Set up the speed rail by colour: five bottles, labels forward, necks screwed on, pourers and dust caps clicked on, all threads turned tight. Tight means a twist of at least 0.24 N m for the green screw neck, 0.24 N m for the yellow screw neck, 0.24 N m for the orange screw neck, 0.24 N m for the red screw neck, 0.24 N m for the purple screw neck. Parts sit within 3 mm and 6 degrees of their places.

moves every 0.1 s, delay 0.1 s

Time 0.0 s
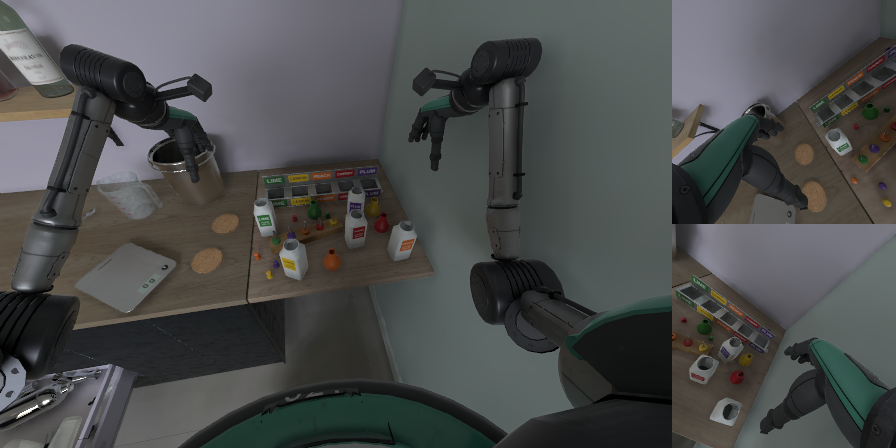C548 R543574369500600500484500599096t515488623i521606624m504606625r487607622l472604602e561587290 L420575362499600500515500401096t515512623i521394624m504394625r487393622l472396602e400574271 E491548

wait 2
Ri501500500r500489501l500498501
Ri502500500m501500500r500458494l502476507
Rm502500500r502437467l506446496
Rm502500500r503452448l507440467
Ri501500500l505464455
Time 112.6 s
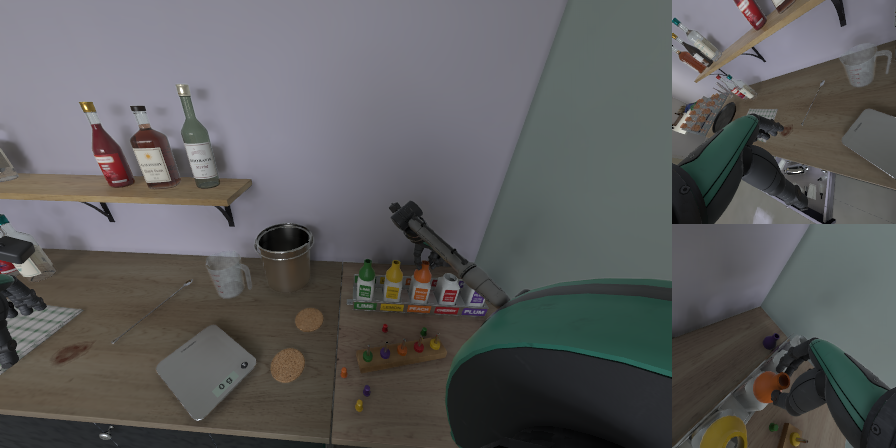C529 R564620397501600502594499533033t514522624i524570625m506570625r490542557l478541551e574584309 L369585313500600499558500418096t515512623i521394624m504394625r487393622l472396602e396586225 E464529

R501501499500459501500t501487500i500514500m500514501r500499504e538489475
R500501499499451501500m500509500l501499506
R500501499499447500500r500498503
R500501500500446500500r500498503l501499504
R500501500500445501500r500499503
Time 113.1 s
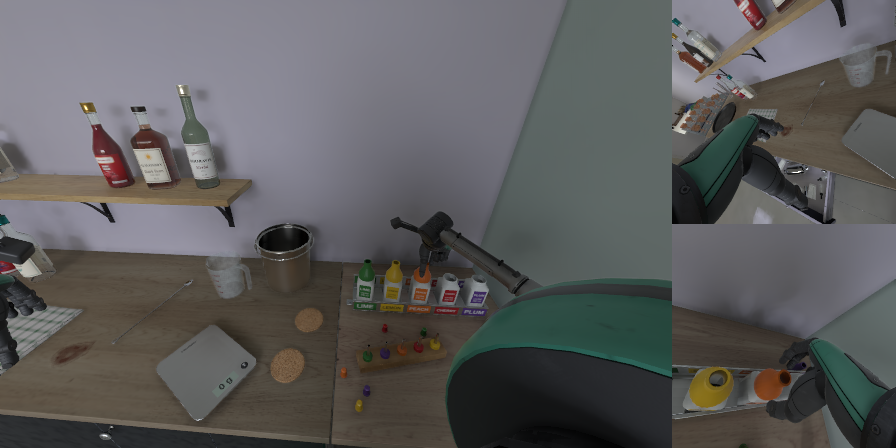C529 R564621396500600500537500593060t515509624i524584625m506584625r490539563l479539559e591578296 L369585313500600499558500418096t515512623i521394624m504394625r487393622l472396602e396586225 E464529

R501501500500445501500
R502501501501448501500r500501501
R502501501501450501500r500501501
R501501501500450501500r500501501
R500501501500449501500
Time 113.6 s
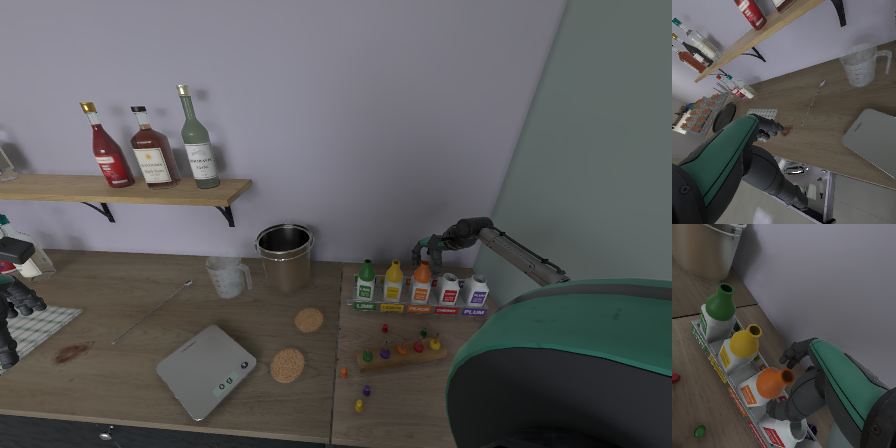C529 R564622396500600499447501585060t515509624i524584625m506584625r490540565l479539560e594573295 L369585313500600499558500418096t515512623i521394624m504394625r487393622l472396602e396586225 E464529

R500501501500453501500
R501502501500461500500
R501506500500475500500
R500511500500489500500t500501500i500499500m500499500
R499517499t500505500i500495500m500495500
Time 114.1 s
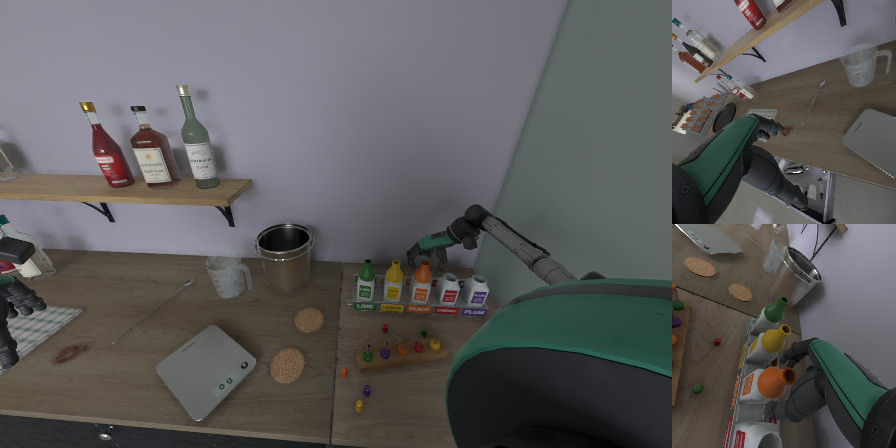C529 R565625397500600499409500543060t515509624i524584625m506584625r490540566l479539560e587571307 L369585313500600499558500418096t515512623i521394624m504394625r487393622l472396602e396586225 E464529

R499517499
R499513500t500505500i500495500m500495500
Rt500504500i500495500m500495500
R500501500t500504500i500495500m500495500
Rt500501500i500499500m500499500
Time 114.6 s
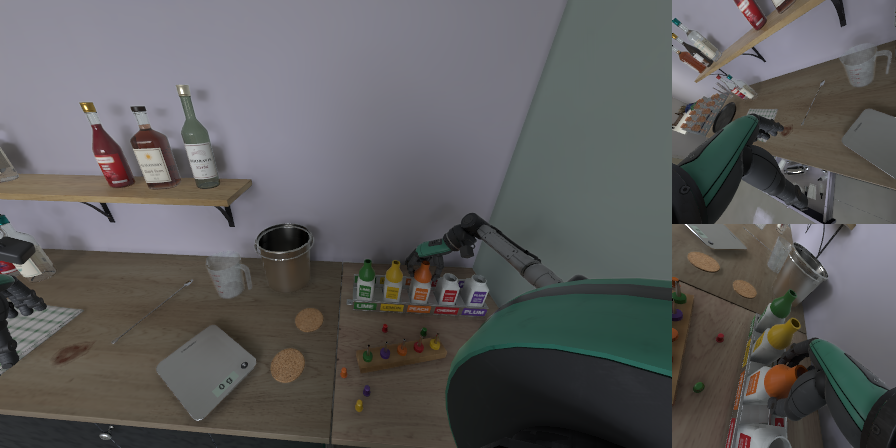C529 R564630397500600499410500543048t515514625i524577625m506577625r490540566l479539560e585573307 L369585313500600499558500418096t515512623i521394624m504394625r487393622l472396602e396586225 E464529

Rt500510499i499497500m500497499r500500499l500500499
R501501500500510500500t501518497i499493499m500493498r500500497l500500497
R501501500500523500500t501521496i499490498m500491497l501500497
R501501499500536499500r500500497
R499501498500545500500t502520496i499487498m500488497r500500497l501501497e519508468
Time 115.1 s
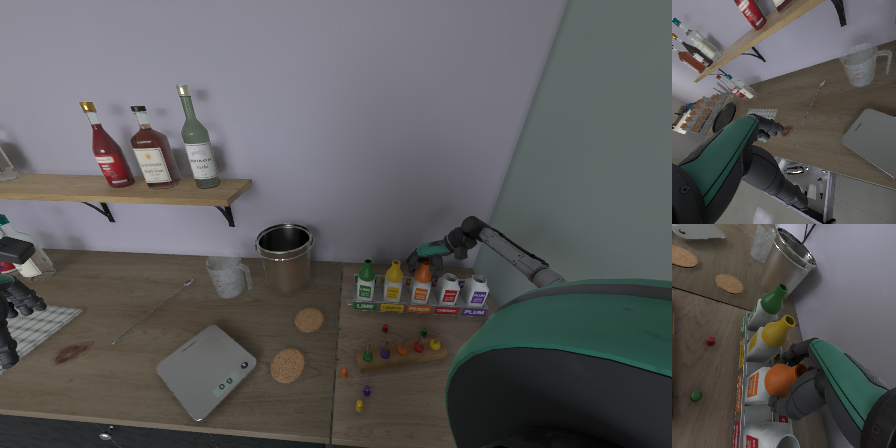C529 R564630397500600499425501567045t515517624i524577625m506577625r490540563l479539557e591573301 L369585313500600499558500418096t515512623i521394624m504394625r487393622l472396602e396586225 E464529

R499501498501550500500e504526469
R500501499501552500500r500500497l500500498e491536475
R500501499500553499500r500500497l500500498
R499501500500555499500
R499501500500556499500
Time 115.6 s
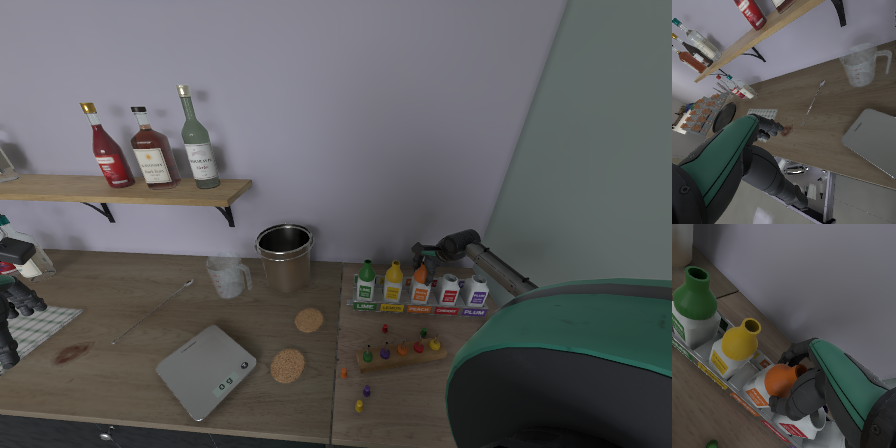C529 R564631396500600499507501600045t515517624i525577625m506577625r491540558l479540553e588586291 L369586313500600499558500418096t515512623i521394624m504394625r487393622l472396602e396586225 E464529

R499501500500557500500i498488498r499501499l500501499
R500501500500557499500
R499501500499557499500
R499501500499554499500t502521496m500490498r500501499l500501499
R499501501499546499500
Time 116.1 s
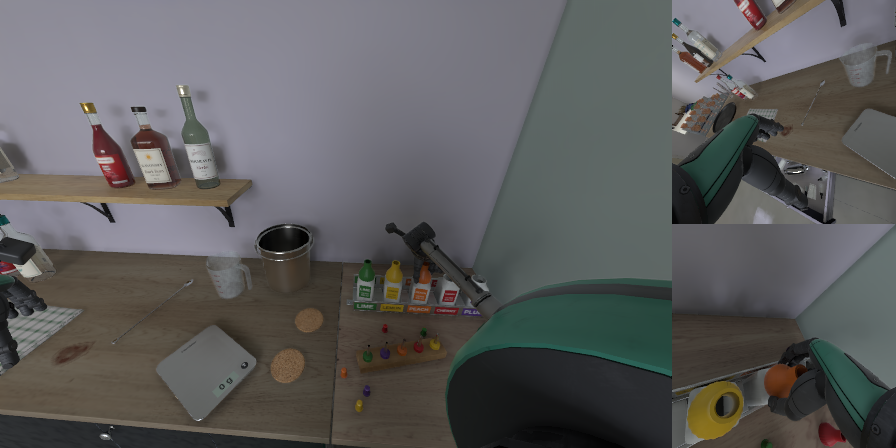C529 R564631397499600500588501548045t516517624i524576625m506577625r490541557l478541552e570592304 L369586313499600499558500418096t515512623i521394624m504394625r487393622l472396602e396586225 E464529

R499500500499533499500t501513498i499493499m500494499
R499499500499517499500t500502500i500499500m500499500r500500501l500499501
R499499499499504500500t500499500i500501500m500501500r500499501
R500499499500497500500t500498500i500501500
R500499499500491500500t500498500i500501500m500501500
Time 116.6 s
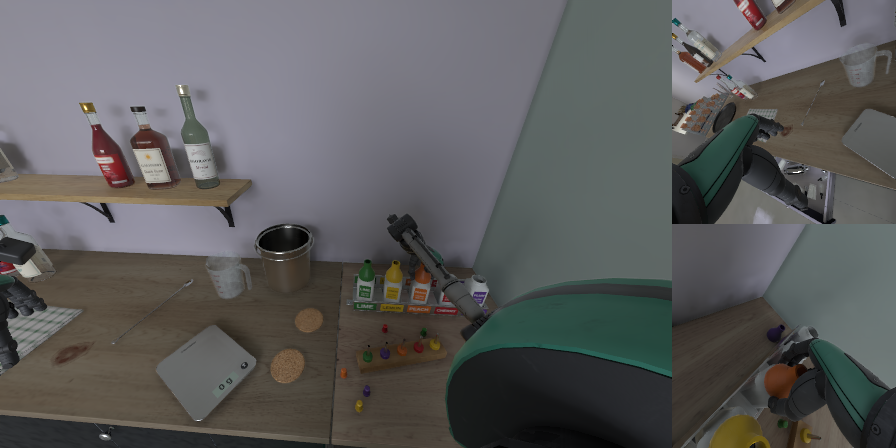C529 R563630397500600500598500521049t516515624i525579625m506579625r490541558l478540552e562592309 L369586313500600499558500418096t515512623i521394624m504394625r487393622l472396602e396586225 E464529

R500499500500485500500t500497500i500502500m500502500
R500500500500479500500t500494500i499506500m500506500r500500502l501500502
R500500500500475500500t500495500i499505500m500505500
R501501499500469500500t500497500r500501504l501498503
R502500499500461501500r500500504l501498503
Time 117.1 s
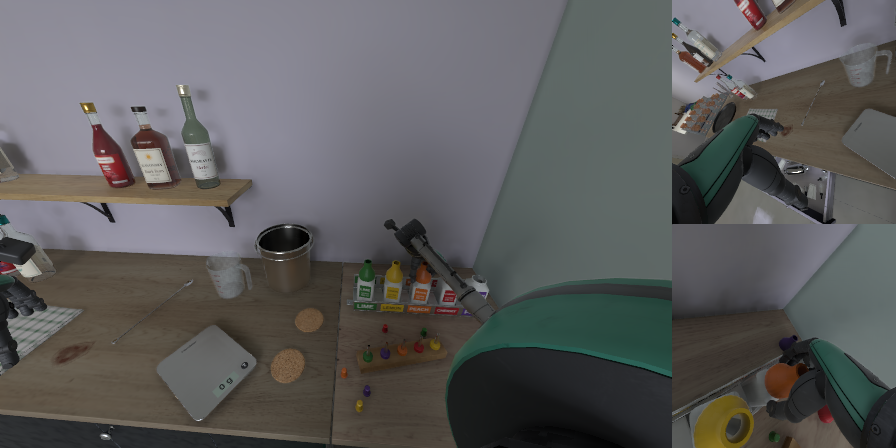C529 R563631397500600499582500557060t515509624i524584625m506584625r490541560l479540555e572593302 L369586313500600499558500418096t515512623i521394624m504394625r487393622l472396602e396586225 E464529

R501500499500455501500r500500502l501498503e537491474
R500499499501452501500r500500502l500500502
R500499500501452501500r500500502
R501499500500452501500l500500501
R501499500500452501500r500500502l500500501
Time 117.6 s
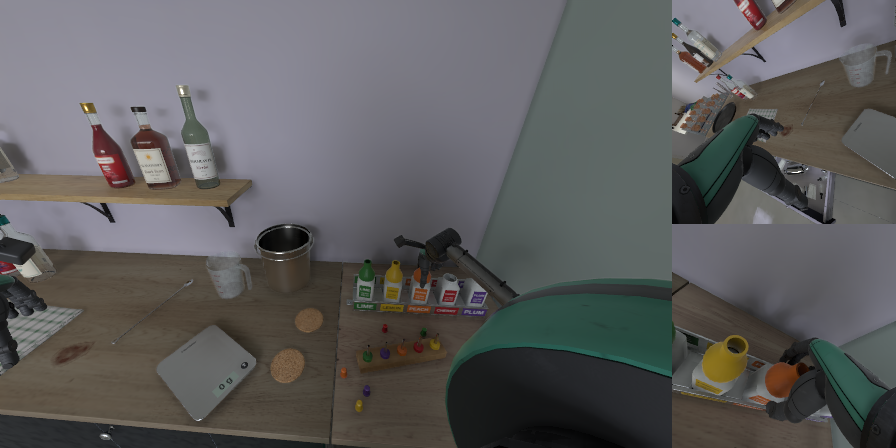C529 R563631396500600499512501599061t515509624i524584625m506584625r490541564l479538558e587586292 L369585313500600499558500418096t515512623i521394624m504394625r487393622l472396602e396586225 E464529

R501500501500452501500
R501500501500452501500l500501501
R502499501501452501500
R501498501501454502500t500505500i500496500m500495500
R500499501500461501500i500495500
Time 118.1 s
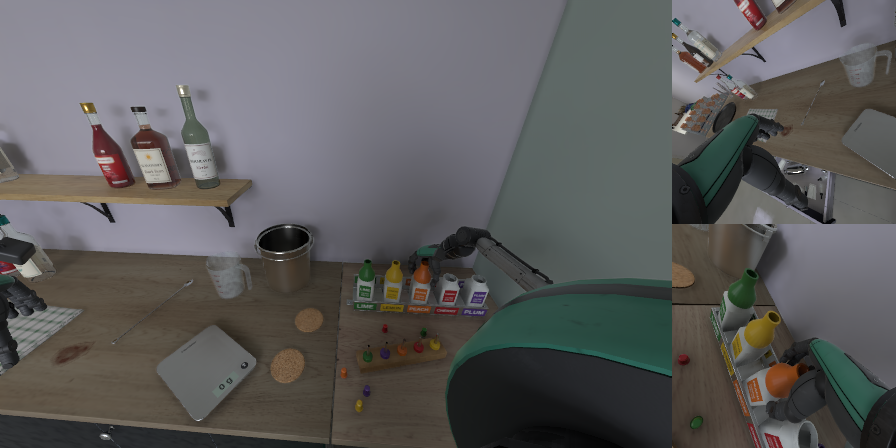C529 R564631396500600500433501574059t515510624i524584625m506583625r490541566l478539559e590579298 L369585313500600499558500418096t515512623i521394624m504394625r487393622l472396602e396586225 E464529

R500499501500472501500t500505500i500495500m500495500
R500499500500486500500t500504500i500495500m500495500
Rt500504500i500495500m500495500
Rt500499500i500499500m500495500
R501500499500505500500t500506499i500498499m500498499
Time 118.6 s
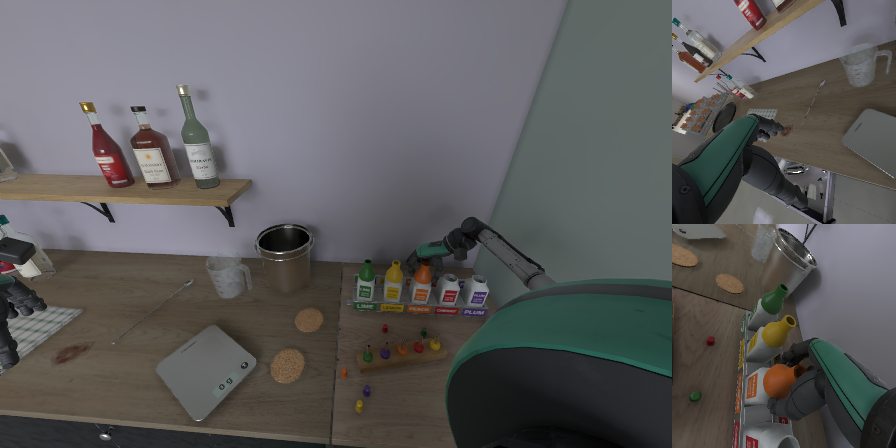C529 R564631397500600500417500555049t515513625i524577626m506576626r490541566l478539559e586577303 L369586313500600499558500418096t515512623i521394624m504394625r487393622l472396602e396586225 E464529

R501500500500517500500t501515498i499494499m500495498r500500497l501500498
R500501500500531500500t501523496i499490498m500492497
R499501499500543500500t502520497i499490499m500491498r500500497l501500497e504522472
R499501498500550500500t502521496i499488498m499489497r500500497e494532473
R500500498500554500500l501500498
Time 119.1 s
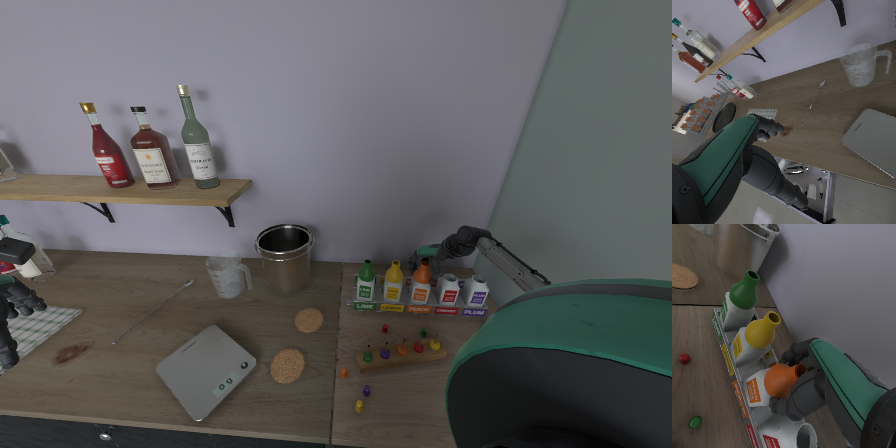C529 R564631397500600499460500592045t514517624i524577625m506577625r490541562l479539556e588584293 L369585313500600499558500418096t515512623i521394624m504394625r487393622l472396602e396586225 E464529

R500501499500555499500t504520496r500500497l500500498e486522491
R500501499500556499500
R499501499500557499500r500500497l500500498
R499501500500557499500
R499500500499557499500t502520496r499501498l500501498
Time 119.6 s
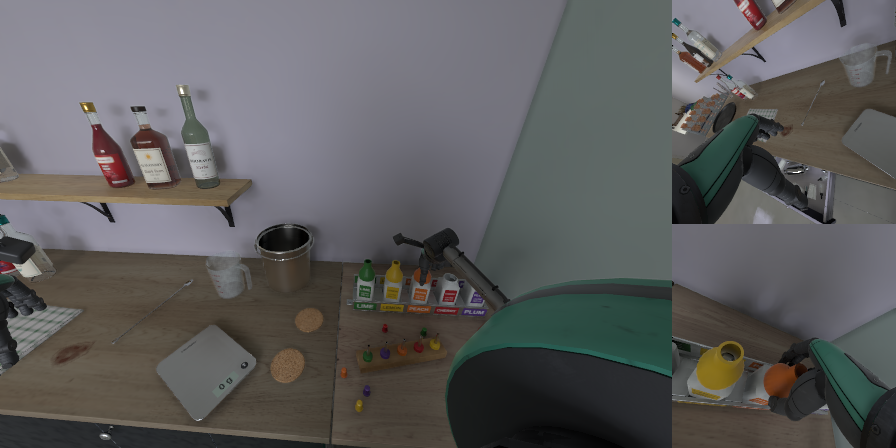C529 R564631397499600500555500583045t516517624i524577625m506576625r491540558l479539553e577594295 L369585313499600499558500418096t515512623i521394624m504394625r487393622l472396602e396586225 E464529

R499500500499557499500
R499500501499555499500
R499500500499547499500r500501499l500501499
R499499500499535499500t501515498i499492499m500493499
R499499500499520499500t501504500i500498500m500498500
